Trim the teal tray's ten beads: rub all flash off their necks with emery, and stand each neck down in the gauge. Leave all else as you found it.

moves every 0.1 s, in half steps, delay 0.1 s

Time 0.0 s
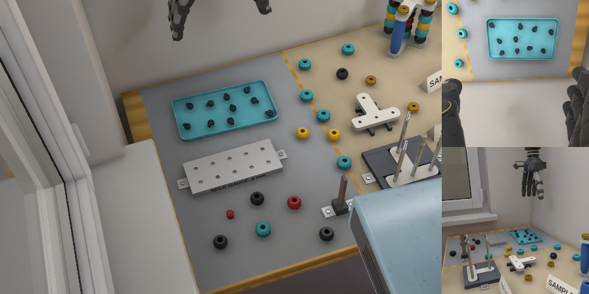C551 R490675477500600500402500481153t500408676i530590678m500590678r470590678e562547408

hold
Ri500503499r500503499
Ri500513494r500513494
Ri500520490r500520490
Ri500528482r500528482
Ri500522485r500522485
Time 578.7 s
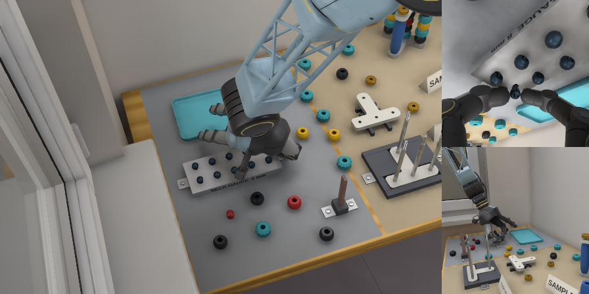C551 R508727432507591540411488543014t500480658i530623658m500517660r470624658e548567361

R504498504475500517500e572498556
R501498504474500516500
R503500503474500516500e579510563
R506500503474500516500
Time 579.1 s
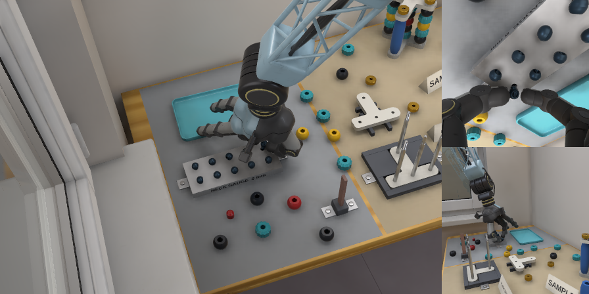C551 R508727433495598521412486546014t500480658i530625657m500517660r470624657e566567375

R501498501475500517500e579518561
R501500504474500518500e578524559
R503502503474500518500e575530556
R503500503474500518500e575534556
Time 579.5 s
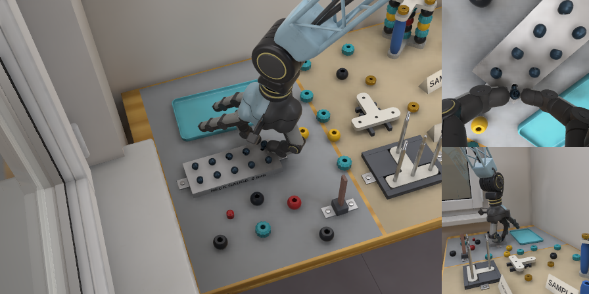C551 R508726433485599506414484548014t500480658i530625657m500517660r470624657e578569384

R506500503468498521500e583544562
R504500504463498525500e589558568
R504502504462498526500e584566567
R503502503466498525500
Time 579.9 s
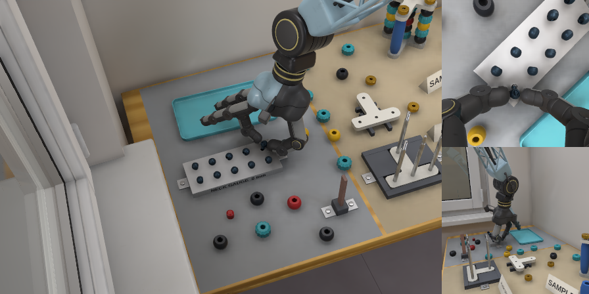C551 R508726433469593480416482551014t500480658i530625657m500517660r470624657e598581399

R501502501475498520500
R503502503485500511500
R500500500
R499500499499500501500
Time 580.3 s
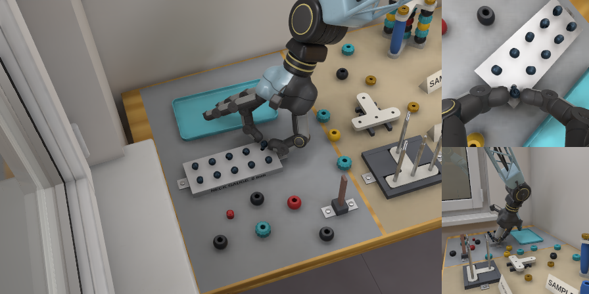C551 R508726433461587470417481553014t500480658i530625657m500517660r470624657e606588405

hold
hold
hold
R501500501500490500500
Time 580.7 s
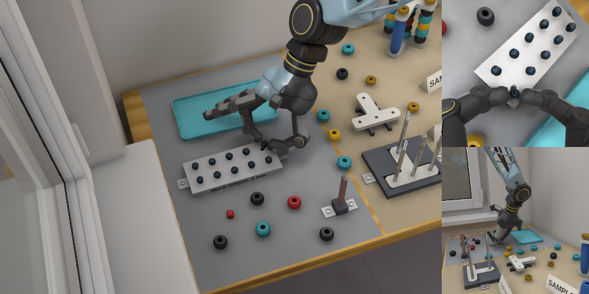C551 R508726433461587469417481553014t500480658i530625657m500517660r470624657e607589405

R501500501500482500500
hold
R500500500500496500500
hold
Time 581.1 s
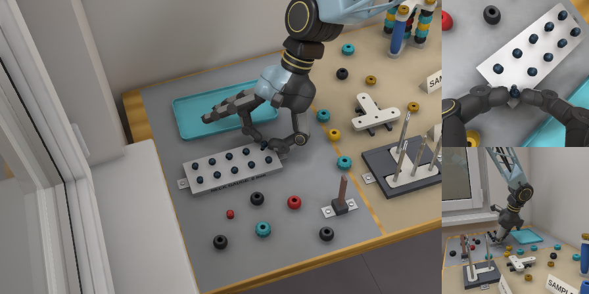C551 R508726433463587466413481546014t500480658i530625657m500517660r470624657e606591406

hold
hold
Rt500502500m500498500
Rt500505500m500495500
Rm500495500
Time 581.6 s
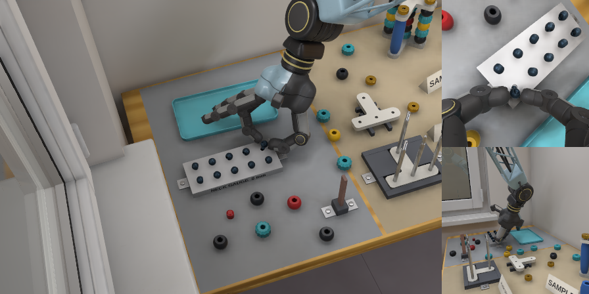C551 R509726433463587466413481546011t500482658i530625657m500516660r470624657e606591407

Rt500505500m500495500
Rt500500499m500498499
Rt500501498i500498502m500495497r500497503
R500500500t500502497i500493506m500494496r500494505
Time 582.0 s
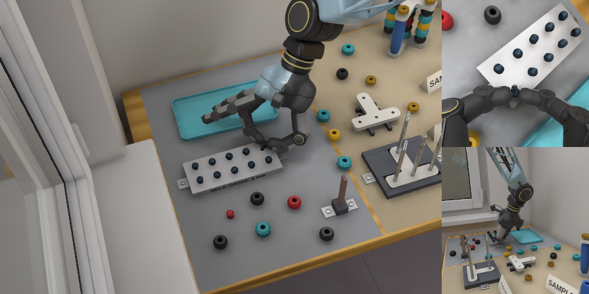C551 R509726433463587466413481546008t500483659i530625657m500514661r470624657e606591407

Rt500503498i500492507m500494497r500493506
R500498500t500504498i500492507r500492506
R500484500i500493506r500492506
R500472500i500494504r500492506
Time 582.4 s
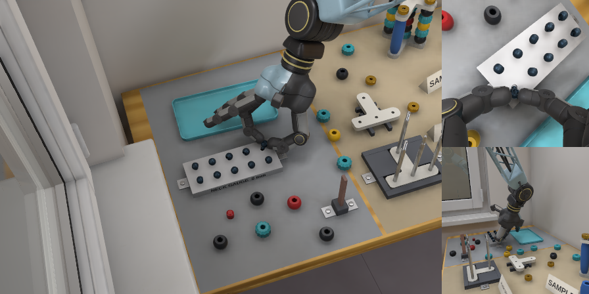C551 R508725433463587466413481546008t500483658i530616665m500514660r470615664e606590406

R500476500i500496503r500492505
Rr500492505
Ri500502499r500492505
Rr500493504
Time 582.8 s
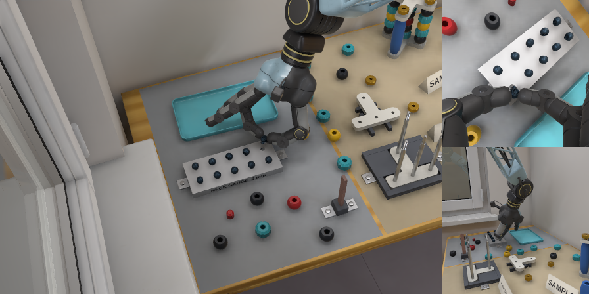C551 R508722433463587466413481546008t500483658i530610669m500514660r470607670e606588405

hold
hold
R510488491496490504500t500506497i500501499m500491495
R521476478487480509500t500509495m500486492
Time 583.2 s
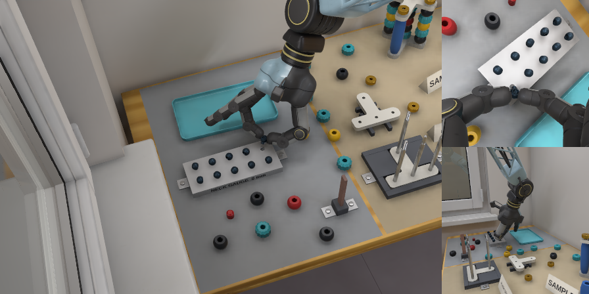C551 R509722433463586466413481545008t500483658i530611668m500514660r470601673e606588405

R536472462475464511500t500510495i500498501m500484491r500497502
R547472447464450514500i500495503r500495502
R553472439457440515500t500510494i500493504r500495503
R558470436454438512500i500493504r500496502
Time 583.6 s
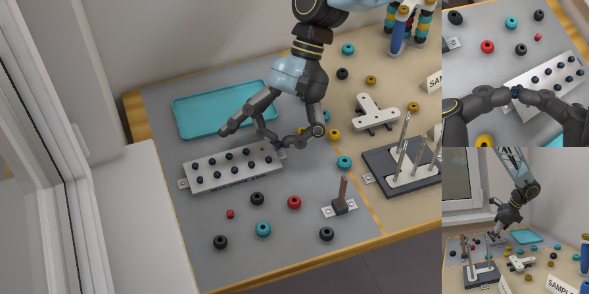C551 R519715422472571436404478517007t500483658i530607670m500514660r470597675e615599411

R557470432452436506500i500494504
R555472429450432502500i500494503r500498501
R553474433452434498500
R548478440456442494500i500498501
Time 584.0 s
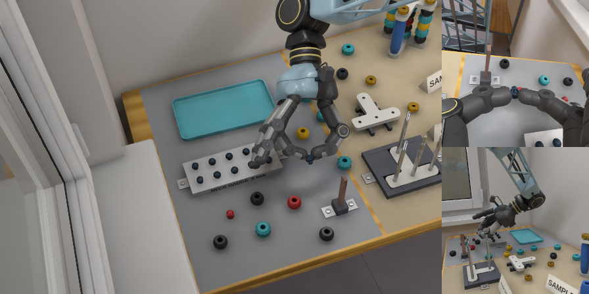C551 R532708407507545411405475480007t500483658i530599675m500514660r470595676e609613418

R539490454471460494500i500497501
R529504466485480495500
R518506481494492497500
Ri500497501
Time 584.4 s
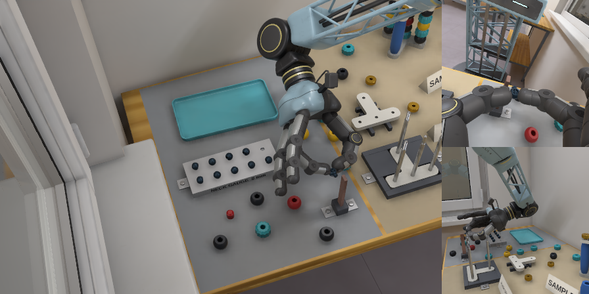C551 R539708399525532409410474466007t500483658i530596676m500514660r470595676e605618419

hold
hold
R503500497501498501500
R506502495506498503500
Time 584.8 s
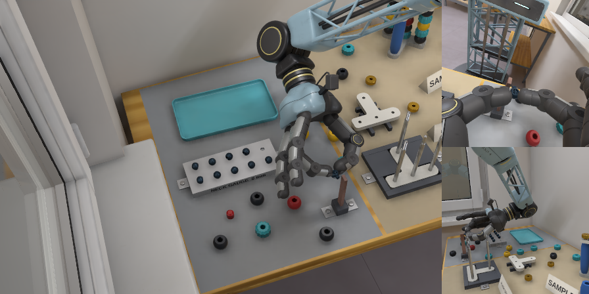C551 R539708399526532409410473465007t500483658i530594676m500514660r470595676e605618419

R506508495
R504516496
R501530499
R501538499
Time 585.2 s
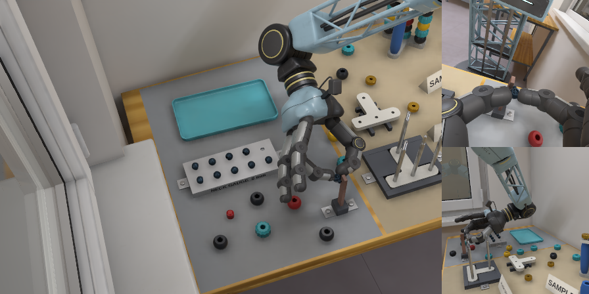C551 R539711398526535410411473464007t500483658i530594676m500514660r470595676e605619419

R501542499
R501542499
R499534501
R497522503
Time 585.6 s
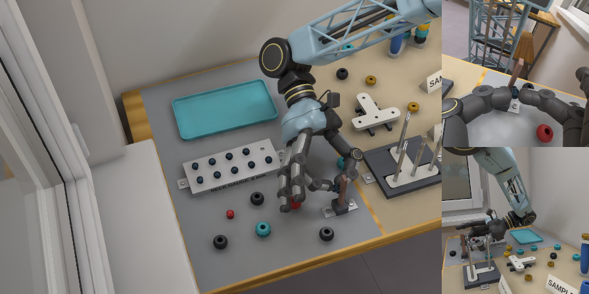C551 R540719398526534410410473464007t500483658i530594676m500514660r470595676e604623421

R497498503
R497474500
R499456499
R500446500
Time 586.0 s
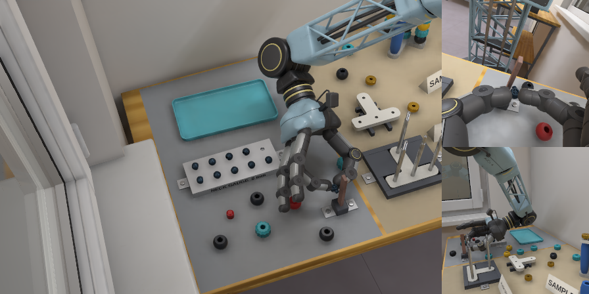C551 R539716399526535410411473464007t500483658i530594676m500514661r470595676e604622420

R503452500
R504464499
R503488497
R503510497
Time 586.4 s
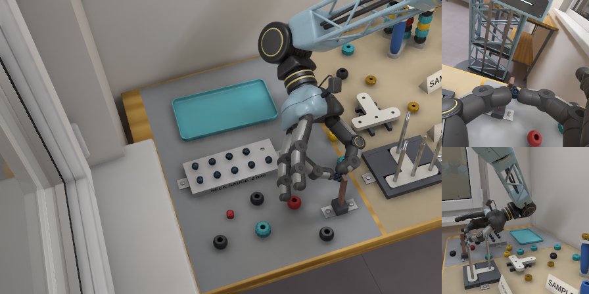C551 R539708399526535410411473464007t500483658i530594676m500514661r470595676e605617419

R503530497
R503540500
R501544499
R500542500
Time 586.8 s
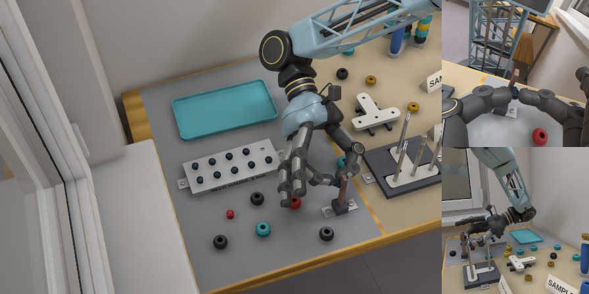C551 R540715398526534410410473464007t500483658i530594676m500513660r470595676e605620420

R499534501
R494522503
R494498503
R499474501
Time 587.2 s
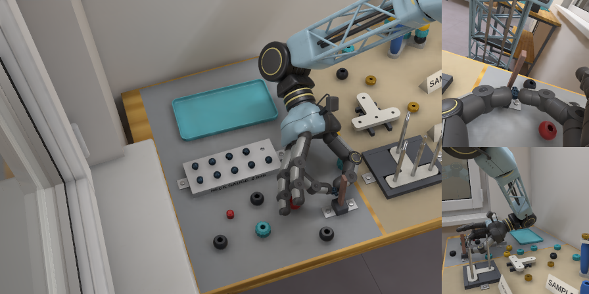C551 R539720399526534410411473464007t500483658i530594676m500514661r470595676e603625421

R503454500
R500448500
R499454501
R500466500500500500500
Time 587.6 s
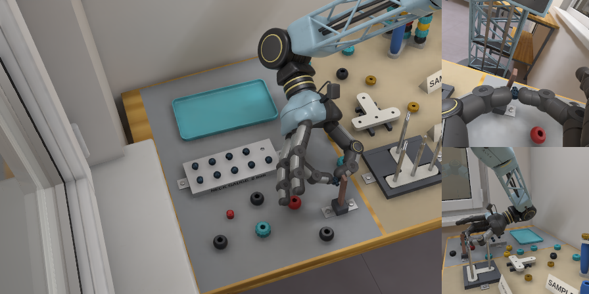C551 R539711399526535410411473464007t500483658i530594676m500514661r470595676e604618419

R499480501
R498490504
hold
hold
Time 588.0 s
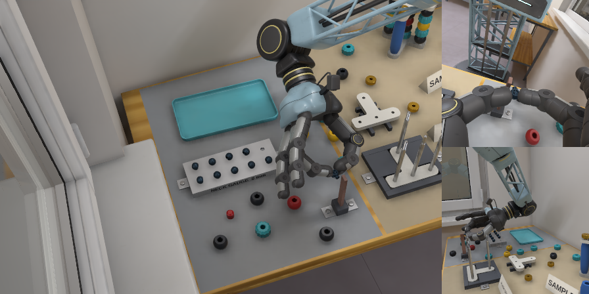C551 R539708399526535410411473464007t500483658i530594676m500514661r470595676e604616418

hold
hold
R497500506
R494500514
R490492525503502500500
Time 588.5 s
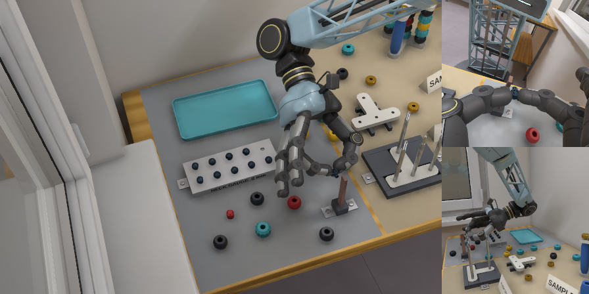C551 R538708401526535410411473464007t500483658i530594676m500514661r470595676e604617419

R484482536507504502500
R466488552518508502500
R448504568530512503500
R439516576538514503500
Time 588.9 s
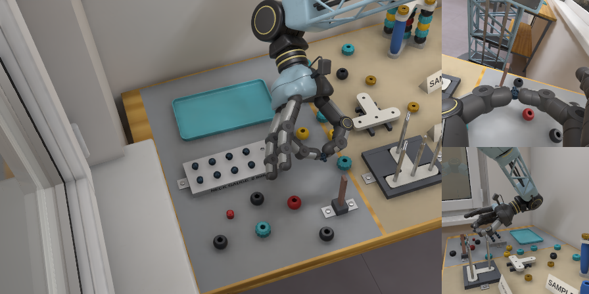C551 R531707412520546414409477466007t500483658i530594676m500514661r470595676e600614418

R437522579545516505500
R433530572551518508500e482468486
R430538563553520508500e488462484
R435546545553518508500
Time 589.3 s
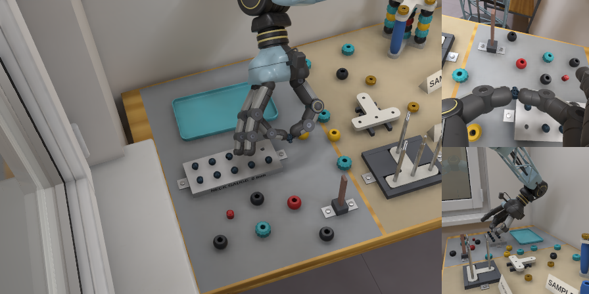C551 R517714428508573432406484471007t500483658i530594676m500513661r470595676e595609415

R443550533549516510500
R461544519538512509500
R480534510522508507500
R491518502
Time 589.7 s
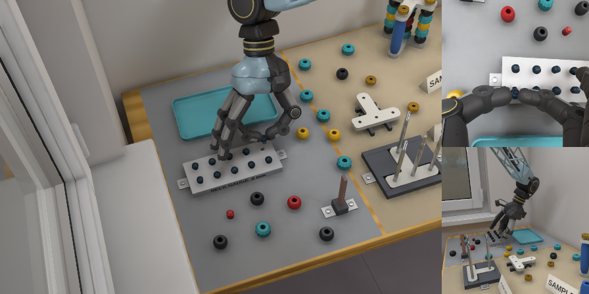C551 R508722433500588452404486475007t500483658i530594676m500513661r470595676e592604412

R499506501504500502500
hold
hold
hold
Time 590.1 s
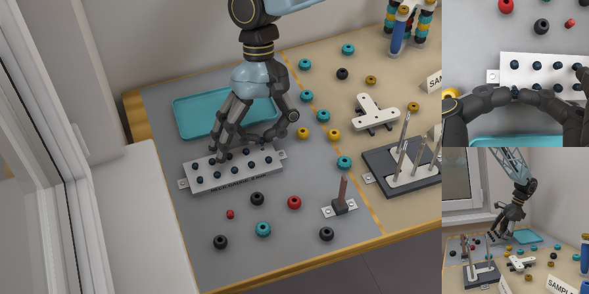C551 R507724433499589455404486476007t500483658i530594676m500513661r470595676e592603412

R501508499501500499500
R500514497500500497500t500508496m500487493
R499512499500500497500t500507496m500488493
Rm500489494
Rt500506496
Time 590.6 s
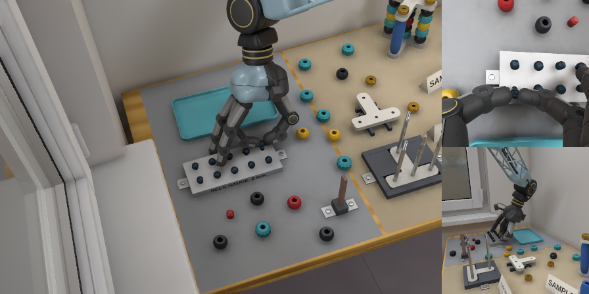C551 R507726433500589455404488476007t500483658i530594676m500513661r470595676e591604412

Rt500506497m500490495
Rt500504498m500493496
Rt500501499m500497499
Rt500499500m500501500
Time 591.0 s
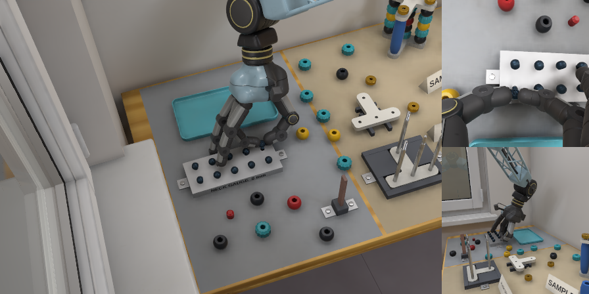C551 R507726433500589455404488476007t500483658i530594676m500514661r470595676e591604412

hold
Rt500499500
Rt500498500m500502500
Rt500497500i500507497m500504500r500507497
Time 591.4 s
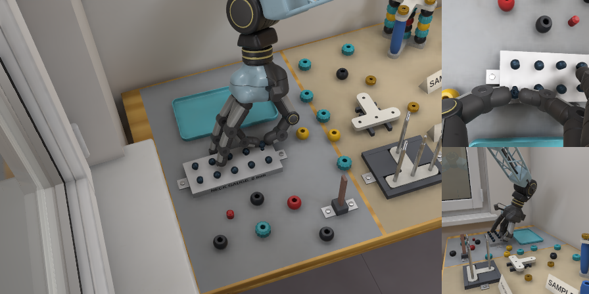C551 R507726433500589455404488476009t500482658i530594676m500514661r470595676e591604412

Rt500498500i500518490r500517491
Ri500520489r500520488
Ri500518488r500520486
Ri500514489
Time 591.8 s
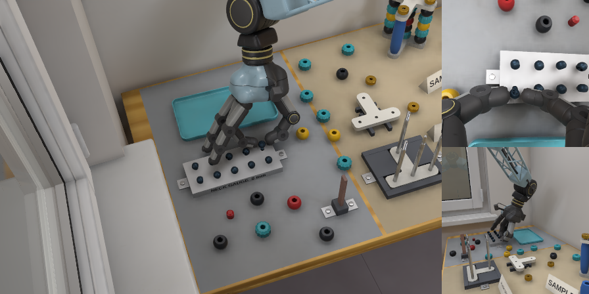C551 R507726433500589455404488476015t500480658i530612667m500518661r470611668e591604412

Ri500510492m500500499r500510492
R500500500500502500500i500507494r500506495
R501500501497510503500
R501502501494518508500i500501499
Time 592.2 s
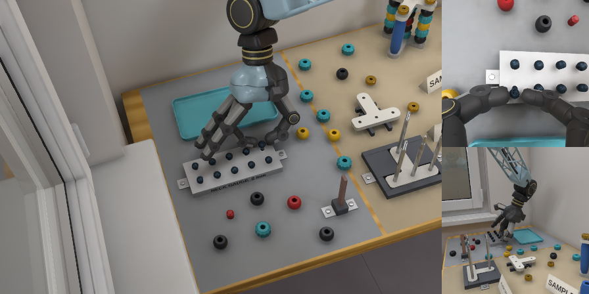C551 R507726433499589455404488477015t500480658i530623658m500518660r470623658e591604412

R503502503492520510500r500501499
R501502501494518508500
R499500501497512506500
hold
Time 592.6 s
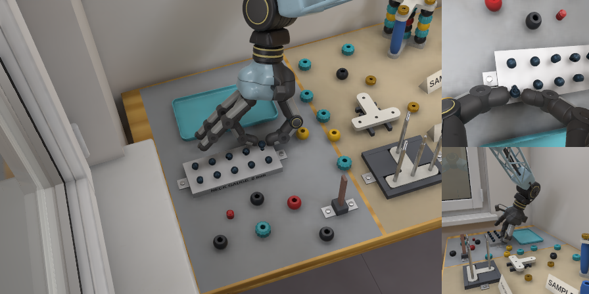C551 R507726433488587452402481491015t500480658i530625657m500518660r470624657e597605413

hold
hold
hold
R500500500500506500500
R500500500500510500500
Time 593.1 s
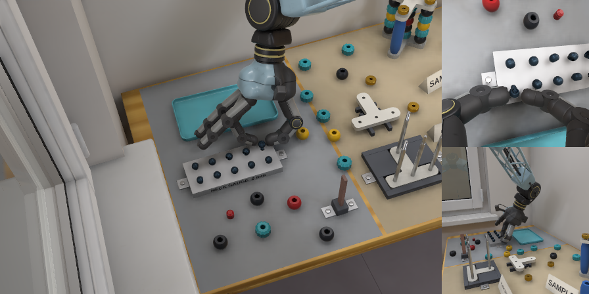C551 R507726433486587452402481493015t500480658i530625657m500518660r470624657e598605413

R503500500500512500500
R503500500500512500500
hold
hold
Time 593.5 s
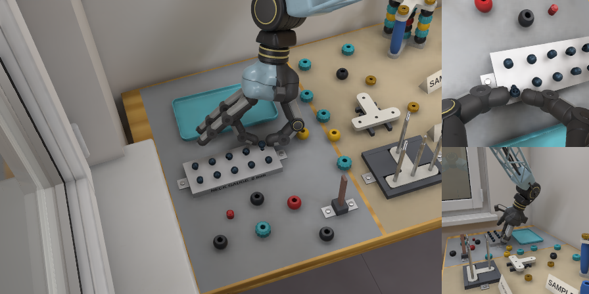C551 R507726434483587453402481500014t500480658i530625657m500518660r470624657e600603413

hold
Rt500503500m500497500
Rt500505500m500495500
hold
Rt500504500m500495500
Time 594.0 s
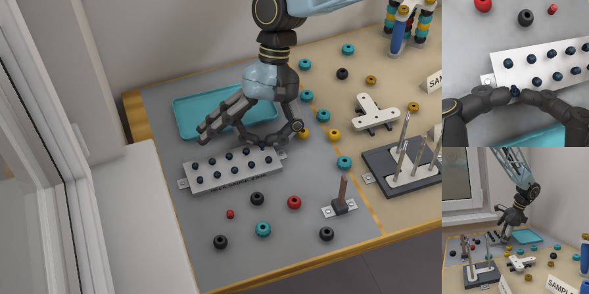C551 R507726434483587453402481500008t500483658i530625657m500515660r470624657e600603413

Rt500500499m500499499
Rt500501498i500496503m500496497r500497503
R500500500500502500500t500502498i500493506m500495497r500493506
Rt500503498i500493506r500493506
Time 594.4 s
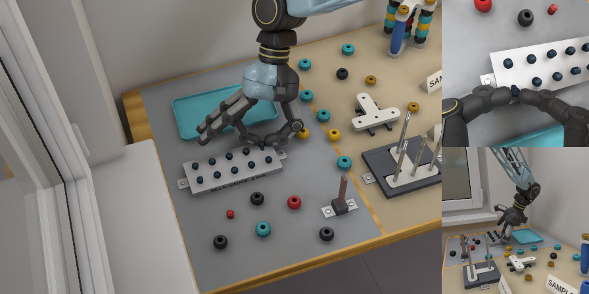C551 R507726434483587453402481501008t500483658i530621660m500514660r470622659e600603413

Ri500492506r500492506
Ri500492506r500492506
R500492500i500492506r500492506
R500476500i500492505r500492505
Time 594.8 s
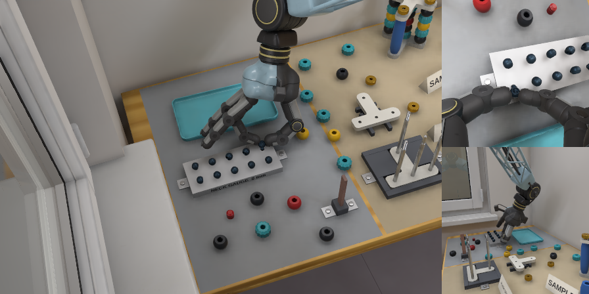C551 R507726434482587453402481501008t500483658i530613666m500514660r470614665e600603413

R499474499i500492505r500492505
R501486499
R500498500i500493504r500493504
hold
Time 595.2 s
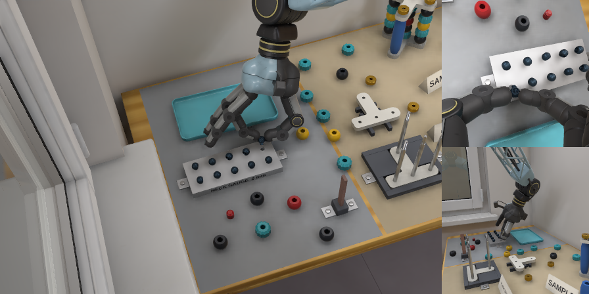C551 R507722433483587453402481501008t500483658i530605671m500514660r470606671e601600412

hold
hold
R513486488492494500500t500506497i500501499m500492496r500500499
R528472469480488499500t500509495i500500499m500487493r500499500
R549466447465478497500t500510494i500498501m500485492r500498501
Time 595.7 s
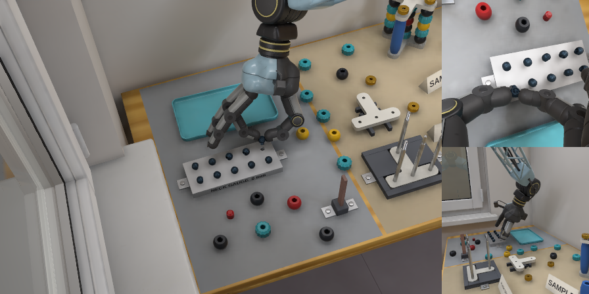C551 R508721432483586451402481500008t500483658i530601674m500514660r470601673e601601412

R566466430451470493500i500496502r500496502
R572466419442468490500i500495503r500495502
R575464416440466487500r500496502e504562526
R574466417441466486500
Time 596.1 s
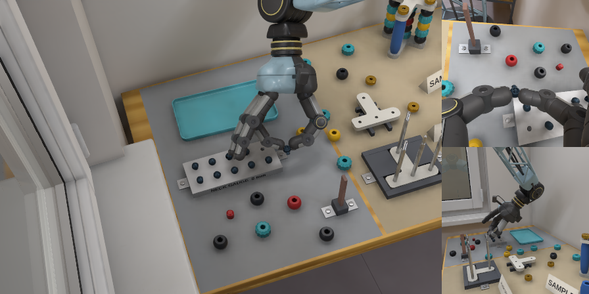C551 R523713416501563422403483485008t500483658i530597675m500514660r470597675e605610416

R569472424446470484500
R555488439462480488500
R539502459481488493500
R522506480492494497500
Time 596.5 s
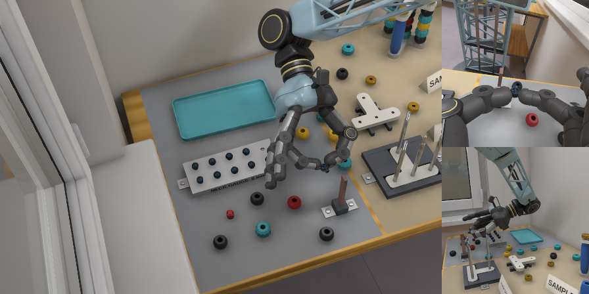C551 R535708402519536409405484474008t500483658i530596676m500514660r470596676e605616419

R507502493496498498500
hold
hold
R503500497507496502500
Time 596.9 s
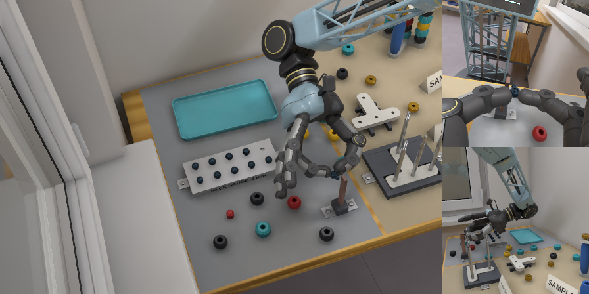C551 R538708399522533408405484472008t500483658i530596676m500514660r470595676e606618419

R506500495514492504500
R506504495
R504516496504498502500
R503530497
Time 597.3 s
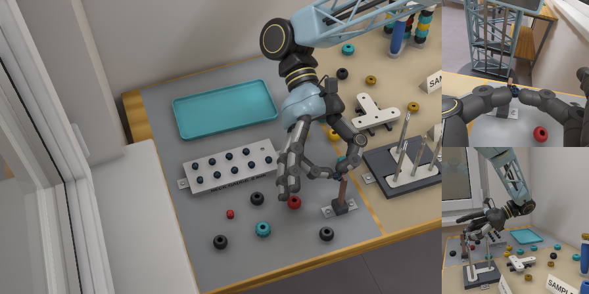C551 R539709398524539411407485468008t500483658i530596676m500514660r470595676e606614418

R501538499
R503546500
R501544501
R499534501
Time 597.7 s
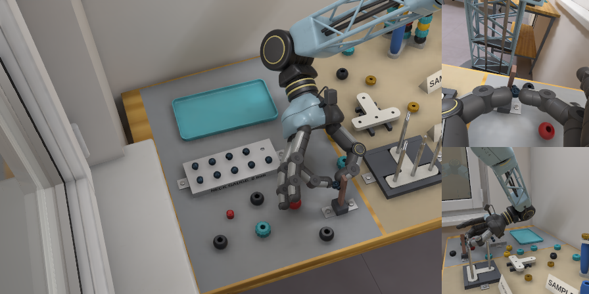C551 R539716398525539411407485468008t500484658i530596676m500514660r470595676e605619420

R497520503
R497498503
R499476501
R500456500
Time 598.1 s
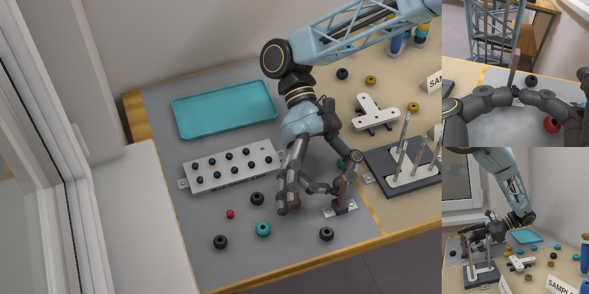C551 R539720399524539411407485468008t500484658i530596676m500514660r470595676e604621420

R500446500
R501450499
R501464499
R504488499
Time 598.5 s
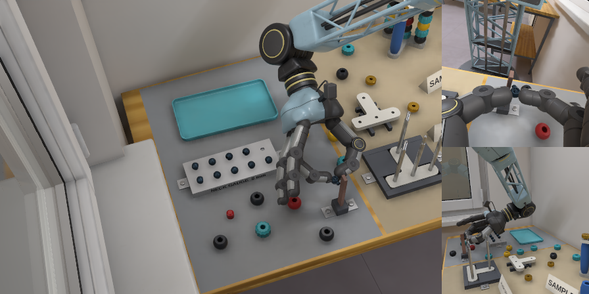C551 R539711399524539411407485467008t500484658i530596676m500514660r470595676e605615418

R504510499
R504530499
R503540500
R503546500
